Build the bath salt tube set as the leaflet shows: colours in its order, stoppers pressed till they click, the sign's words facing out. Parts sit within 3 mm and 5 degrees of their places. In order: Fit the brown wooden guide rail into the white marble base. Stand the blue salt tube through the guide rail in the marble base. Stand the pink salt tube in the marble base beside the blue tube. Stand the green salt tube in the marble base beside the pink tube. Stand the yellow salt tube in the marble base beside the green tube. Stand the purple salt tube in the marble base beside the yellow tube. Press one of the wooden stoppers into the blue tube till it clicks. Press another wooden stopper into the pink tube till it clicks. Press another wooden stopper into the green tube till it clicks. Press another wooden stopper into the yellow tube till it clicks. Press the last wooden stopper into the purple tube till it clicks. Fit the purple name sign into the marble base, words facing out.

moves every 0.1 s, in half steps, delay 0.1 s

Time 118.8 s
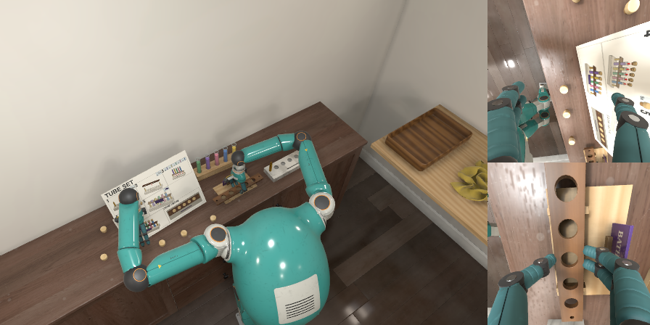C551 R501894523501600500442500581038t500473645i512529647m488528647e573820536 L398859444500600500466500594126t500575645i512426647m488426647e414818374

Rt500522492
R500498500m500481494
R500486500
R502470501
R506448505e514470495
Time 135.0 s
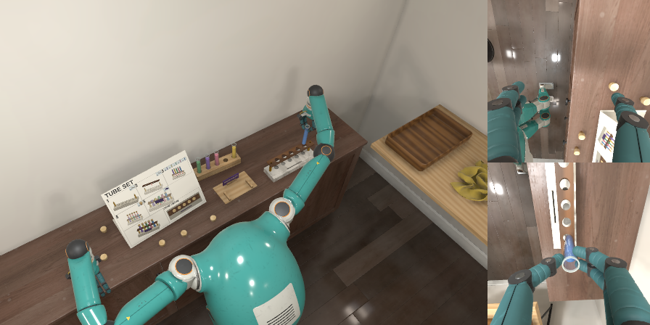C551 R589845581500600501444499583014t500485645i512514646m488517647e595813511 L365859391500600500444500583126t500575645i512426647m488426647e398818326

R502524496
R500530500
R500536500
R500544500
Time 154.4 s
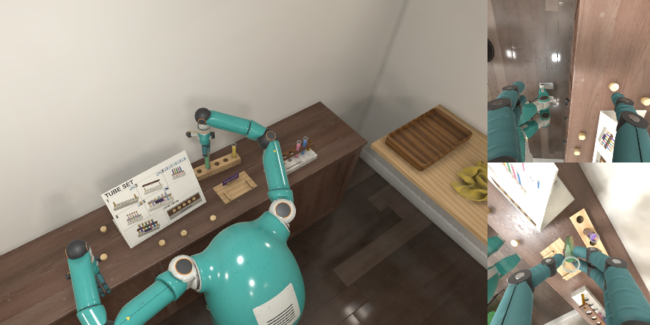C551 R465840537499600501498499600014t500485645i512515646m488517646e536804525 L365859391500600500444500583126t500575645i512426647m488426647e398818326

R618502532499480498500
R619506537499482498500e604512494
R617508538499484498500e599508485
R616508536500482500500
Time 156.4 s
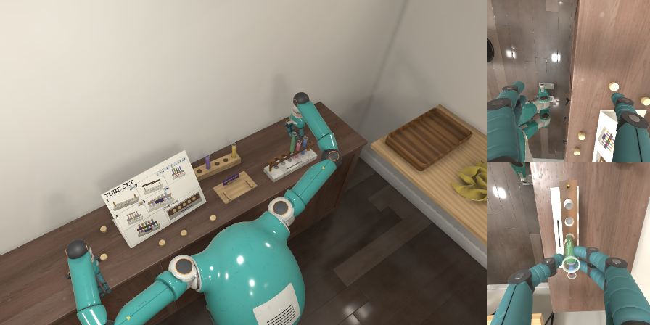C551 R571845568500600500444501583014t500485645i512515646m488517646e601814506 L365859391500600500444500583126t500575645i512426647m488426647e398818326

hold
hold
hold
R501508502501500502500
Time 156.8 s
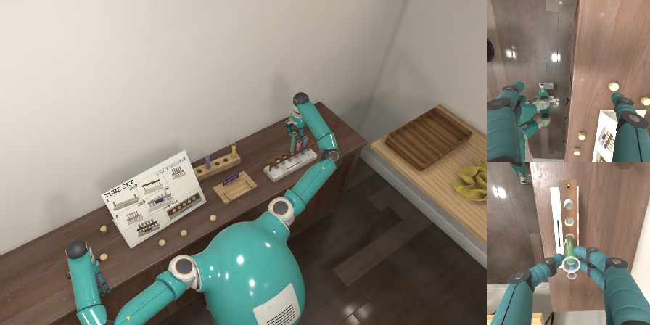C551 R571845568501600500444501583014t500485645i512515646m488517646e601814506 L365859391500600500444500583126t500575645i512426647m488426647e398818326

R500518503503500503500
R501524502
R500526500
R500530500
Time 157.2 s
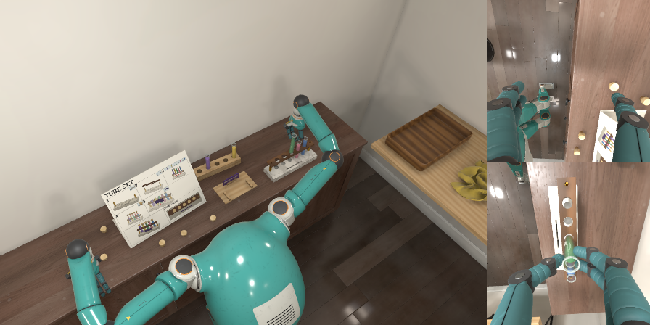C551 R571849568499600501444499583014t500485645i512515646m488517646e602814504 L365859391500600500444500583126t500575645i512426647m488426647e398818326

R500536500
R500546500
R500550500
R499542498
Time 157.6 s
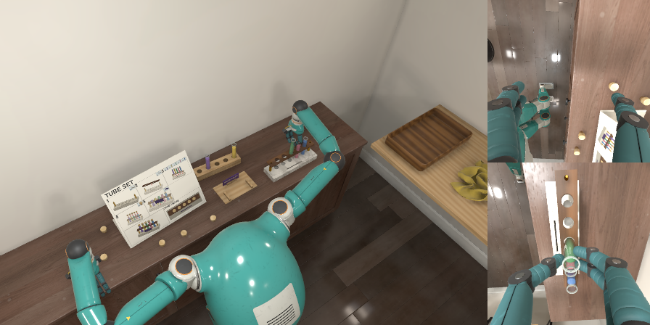C551 R571857568499600501444499583014t500485645i512515646m488517646e604815503 L365859391500600500444500583126t500575645i512426647m488426647e398818326

R500530500
R500522500
R500520500
R500518500
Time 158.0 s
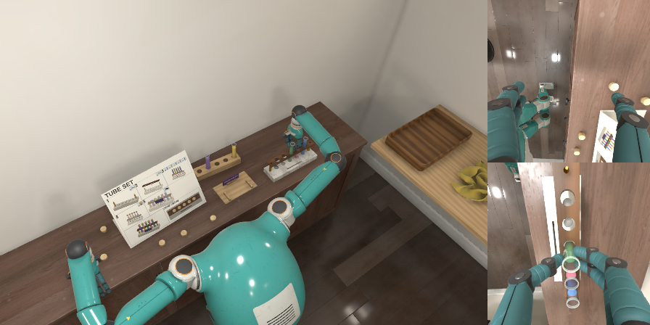C551 R571864568499600501444499583014t500485645i512515646m488517646e605815502 L365859391500600500444500583126t500575645i512426647m488426647e398818326

R500514500
R500508500
hold
hold
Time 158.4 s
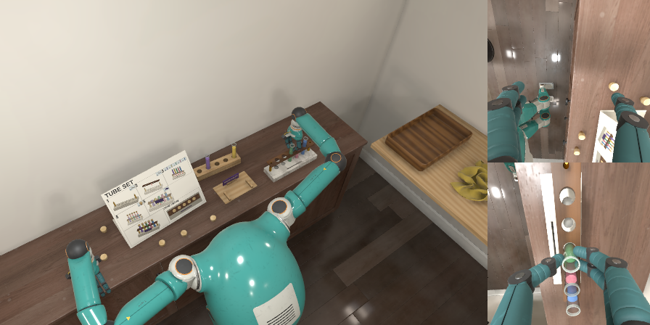C551 R571867568499600501444499583014t500485645i512515646m488517646e605815501 L365859391500600500444500583126t500575645i512426647m488426647e398818326

Rt500508497i500493498m500491497
R500498500t500503499i500498499m500497499
Rt500499500i500501500m500501500
Rt500498500i500502500m500502500
Rt500497500i500503500m500503500
Rt500496500i500504500m500504500
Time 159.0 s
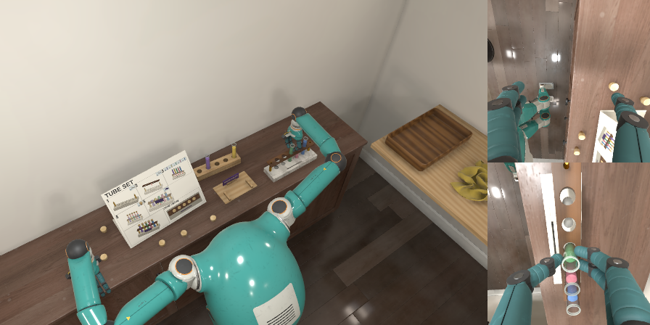C551 R571866568499600501444499583018t500482645i512517646m488519647e605815501 L365859391500600500444500583126t500575645i512426647m488426647e398818326

Rt500494500i500507500m500506500
Rt500495500m500504500
hold
R500498500t500498500
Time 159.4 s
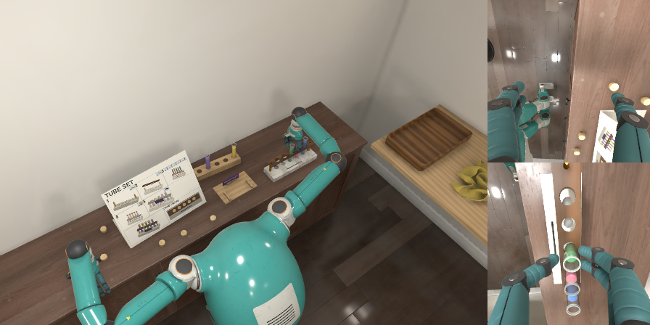C551 R571866568499600501444499583030t500476645i512523646m488524647e605815501 L365859391500600500444500583126t500575645i512426647m488426647e398818326

R500486500
R497470500t500498500i500501500m500501500
R483450501
R466442502i500501500
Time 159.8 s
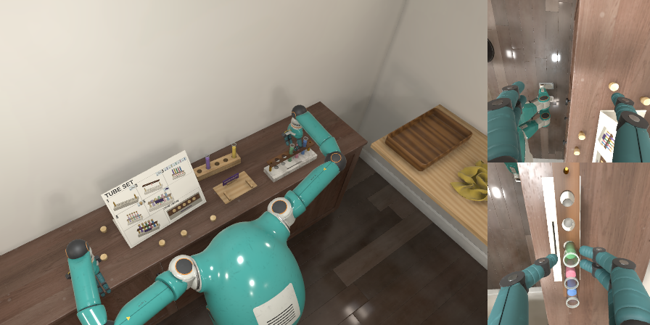C551 R571862568499600501444499583033t500474645i512524647m488524647e605815502 L365859391500600500444500583126t500575645i512426647m488426647e398818326

R434462505500502500500
R406488505
R391502507497502500500
R391504507497504500500
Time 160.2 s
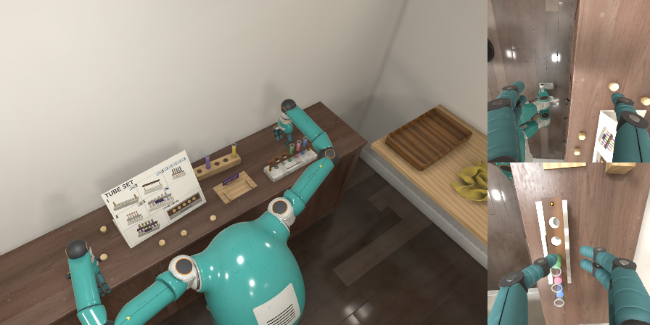C551 R555855569499600501445499583034t500474645i512525647m488525647e599815509 L365859391500600500444500583126t500575645i512426647m488426647e398818326

R390504505
R393502506500504500500
R391502507e427496540
R391502507500502500500e423494535
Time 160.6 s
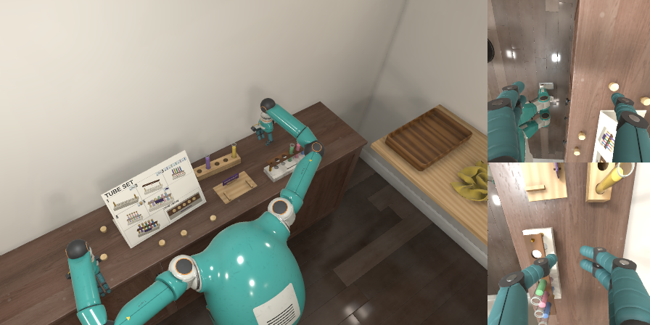C551 R531856571500600500447500585034t500474645i512525647m488525647e585817519 L365859391500600500444500583126t500575645i512426647m488426647e398818326

R390502505500502500500e419502534
R393504506500504500500
R401504506
R411502506
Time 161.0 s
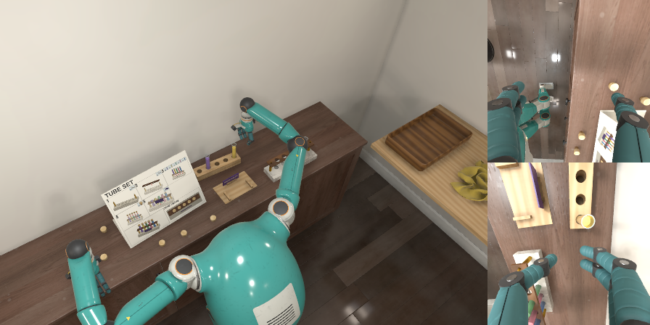C551 R508856572500600500449500586034t500474645i512525647m488525647e567817527 L365859391500600500444500583126t500575645i512426647m488426647e398818326

R433502504
R457500502501502502500
R480500501
hold
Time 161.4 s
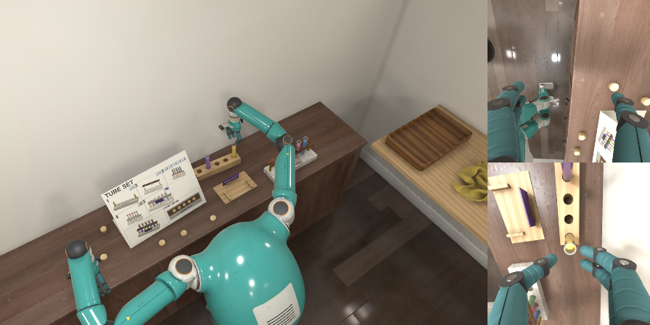C551 R495857573500600500450500587034t500474645i512525647m488525647e553817529 L365859391500600500444500583126t500575645i512426647m488426647e398818326

hold
hold
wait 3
R502510499
R502522496
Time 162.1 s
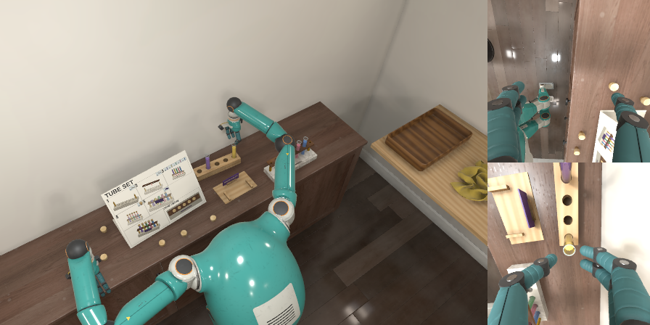C551 R495857573500600500450500587034t500474645i512525647m488525647e553818530 L365859391500600500444500583126t500575645i512426647m488426647e398818326

R500532497
R502534499
R502534499
R500530500t500504500i500496500m500496500
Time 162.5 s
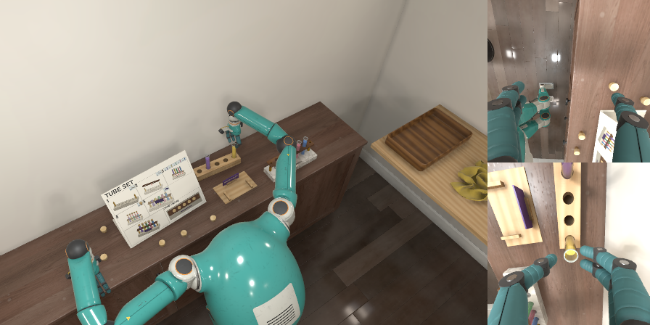C551 R495864572500600500450500587034t500474645i512525647m488525647e555820530 L365859391500600500444500583126t500575645i512426647m488426647e398818326

R500526500t500505500i500495500m500495500
R500522500t500505500i500495500m500495500
R500514500t500505500i500495500m500495500e500496500
Rt500505500i500495500m500495500e502494499
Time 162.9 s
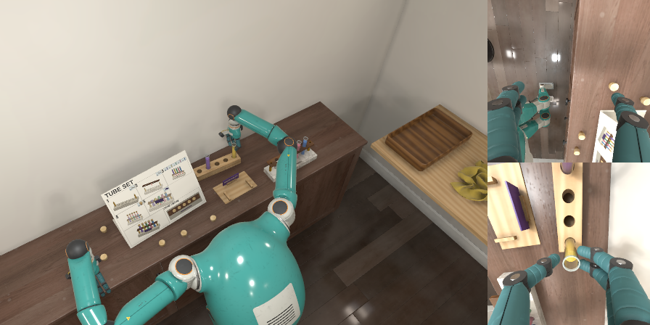C551 R495869572500600500450500587024t500479645i512520647m488520647e556823530 L365859391500600500444500583126t500575645i512426647m488426647e398818326

Rt500505500i500495500m500495500
Rt500505500i500495500m500495500
R500504500499500498500t500502499i500498499m500498499
Rt500506497i500495498m500495498
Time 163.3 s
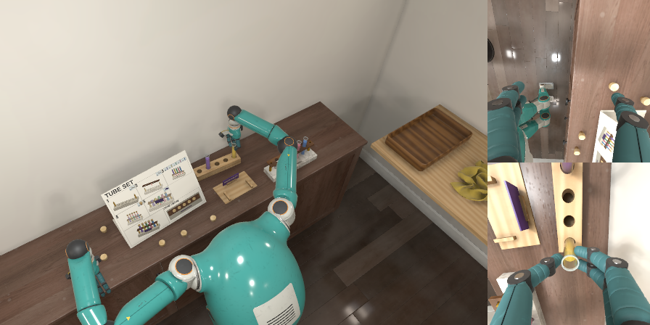C551 R495869572500600500450500587016t500483646i512516647m488516647e556822530 L365859391500600500444500583126t500575645i512426647m488426647e398818326

R500502500t500511495i500492496m500491496
Rt500513495i500491497m500490497
Rm500490497
Rm500491497
R500498500i500491497
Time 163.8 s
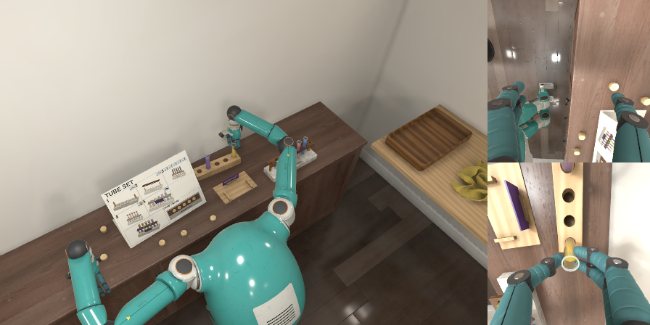C551 R495869572500600500450500587014t500484645i512515646m488516646e556822530 L365859391500600500444500583126t500575645i512426647m488426647e398818326

R500486500
R500468500
R504442499
R514424498
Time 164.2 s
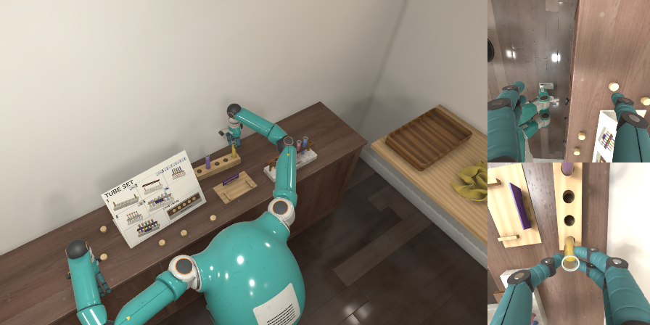C551 R496865572500600500450500587014t500484645i512515646m488516646e555821530 L365859391500600500444500583126t500575645i512426647m488426647e398818326

R548432492500498500500
R581452488
R599466485500498500500
R602472483500496500500
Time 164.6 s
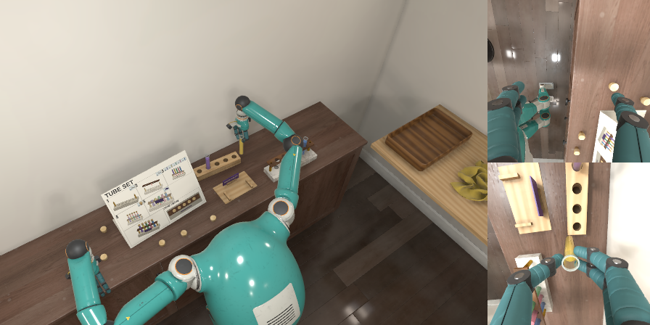C551 R508852571500600500449500586014t500484645i512515646m488516646e562816528 L365859391500600500444500583126t500575645i512426647m488426647e398818326

R602474483
R602474483499498498500
R604474484499498498500
R604474484500496500500
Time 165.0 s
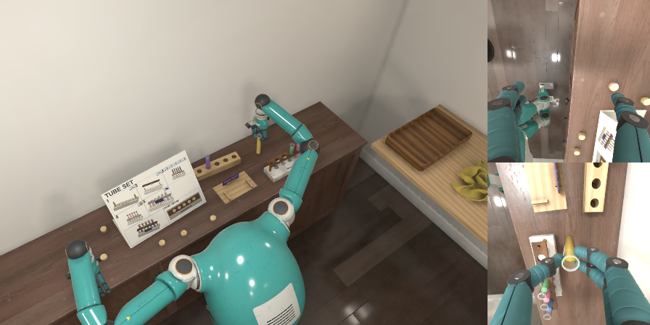C551 R530846567500600500447500585014t500484645i512515646m488516646e580815521 L365859391500600500444500583126t500575645i512426647m488426647e398818326

R604474484
R602476483499498498500
R594484485499498498500
R581498488499496498500
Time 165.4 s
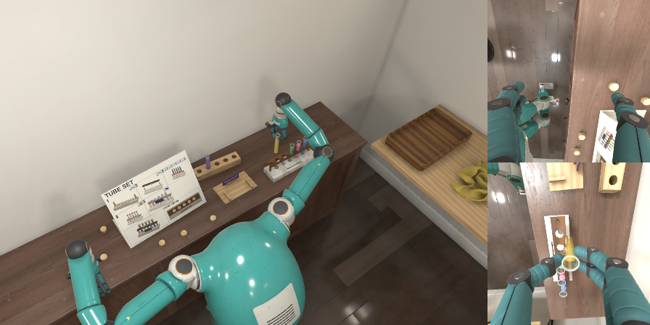C551 R552841563500600500446500584014t500484645i512515646m488516646e594814512 L365859391500600500444500583126t500575645i512426647m488426647e398818326

R550516492
R520524496
R504518499
hold
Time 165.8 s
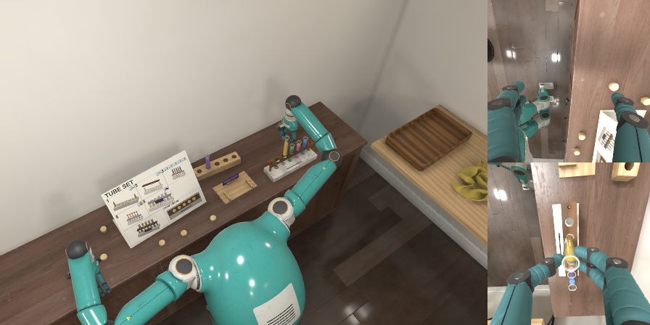C551 R562844561500600499444501583014t500484645i512515646m488516646e601814505 L365859391500600500444500583126t500575645i512426647m488426647e398818326

hold
hold
hold
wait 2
R503508503501500502500
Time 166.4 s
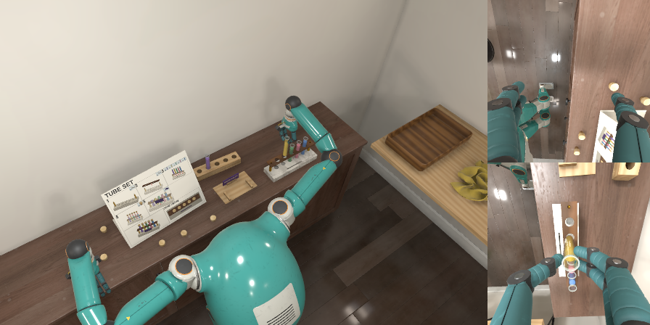C551 R562844561500600499444501583014t500484645i512515646m488516646e601814505 L365859391500600500444500583126t500575645i512426647m488426647e398818326

R502518506503500503500
R501524504
R500524500
R500530500
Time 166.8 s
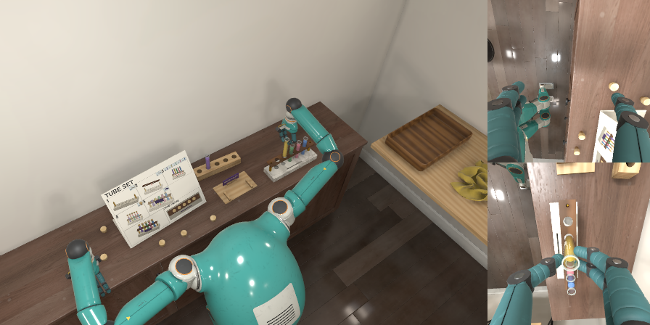C551 R562848562499600501444499583014t500484645i512515646m488516646e603814504 L365859391500600500444500583126t500575645i512426647m488426647e398818326

R500538500
R500546500
R500550500
R500542500
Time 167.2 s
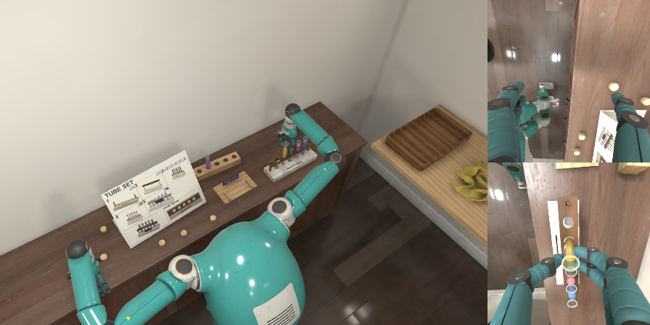C551 R562857562499600500444499583014t500484645i512515646m488516646e604814502 L365859391500600500444500583126t500575645i512426647m488426647e398818326

R500530500
R500522500
R500520500
R500518500
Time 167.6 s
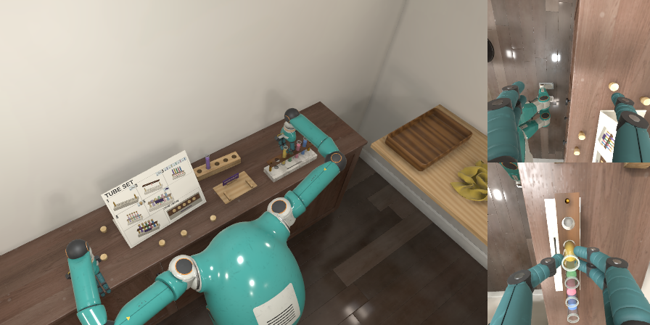C551 R562864562499600501444499583014t500484645i512515646m488516646e605814501 L365859391500600500444500583126t500575645i512426647m488426647e398818326

R500514500
R500508500
hold
hold
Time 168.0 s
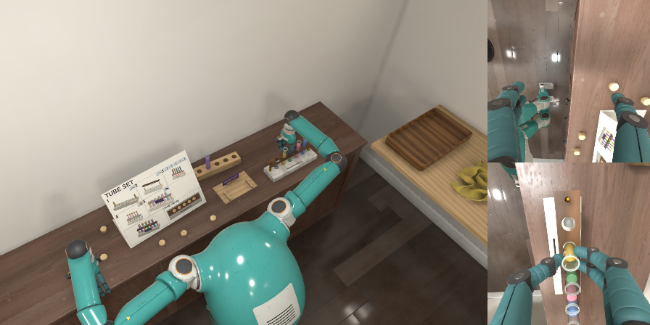C551 R562866562499600501444499583014t500484645i512515646m488516646e605815501 L365859391500600500444500583126t500575645i512426647m488426647e398818326

Rt500506498i500495498m500495498
R500498500t500500499i500499500m500499500
Rt500498500i500502500m500501500
Rt500498500i500503500m500503500
Rt500497500i500504500m500504500
Rt500494500i500506500m500507500
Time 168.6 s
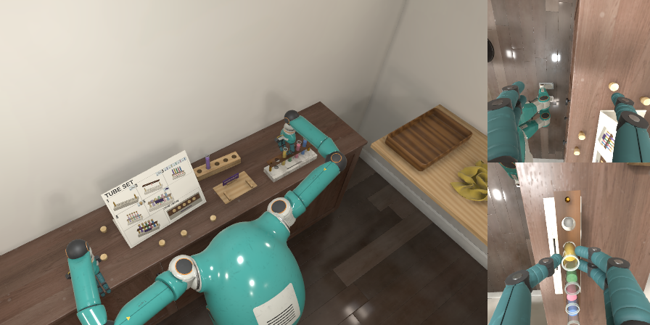C551 R562866562499600501444499583019t500481645i512518646m488518647e605815501 L365859391500600500444500583126t500575645i512426647m488426647e398818326

hold
Ri500504500
R500498500
R500486500
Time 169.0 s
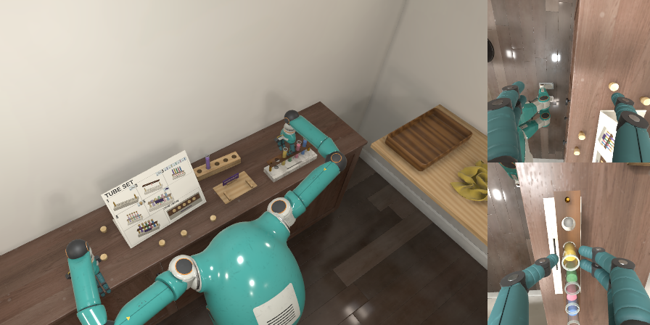C551 R562866562499600501444499583031t500476645i512523646m488524647e605815501 L365859391500600500444500583126t500575645i512426647m488426647e398818326

R497470500t500498500i500501500m500501500
R483450498i500501500
R463442497
R432462494498502501500
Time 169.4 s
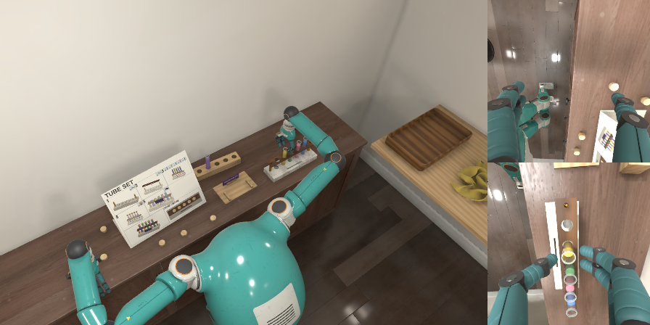C551 R559858562499600501444499583033t500474645i512524647m488525647e604814502 L365859391500600500444500583126t500575645i512426647m488426647e398818326

R406488493
R393500490499502498500
R390502490
R390502490500502500500
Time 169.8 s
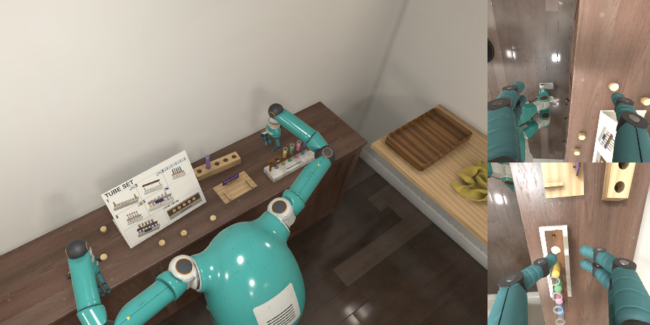C551 R539855560499600500446500584034t500474645i512525647m488525647e596816511 L365859391500600500444500583126t500575645i512426647m488426647e398818326

R390502490e433506545
R392504489500502500500e430502540
R392502489500502500500e421502540
R393502490e416504536
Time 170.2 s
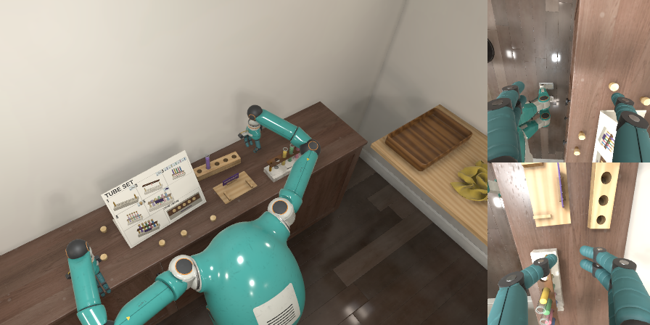C551 R516855558500600500447499585034t500474645i512525647m488525647e581817522 L365859391500600500444500583126t500575645i512426647m488426647e398818326

R391502491498502501500e409502531
R391504491500504500500
R391502491
R390502490500502500500
